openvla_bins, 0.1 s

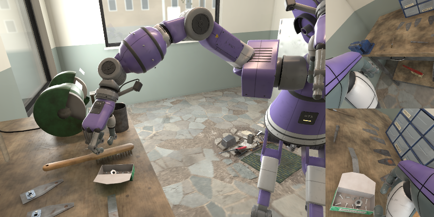R -161 115 570, 6 93 37, -37 36 -86, 14, tips 17 26 107, 17 67 108, 6 44 74, -10 41 66. L 312 -48 410, 5 93 37, 45 -36 82, 96, tips 15 12 123, 21 -106 124, 4 -106 125, -13 -107 122. Camera 1291, -6 -93 -37

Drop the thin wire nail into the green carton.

128 127 128 128 129 129 39 128 128 128 128 128 128 128 128 128 128 128 128 128 128 128 128 128 128 255 128 128 128 128 128 128 128 128 128 128 128 128
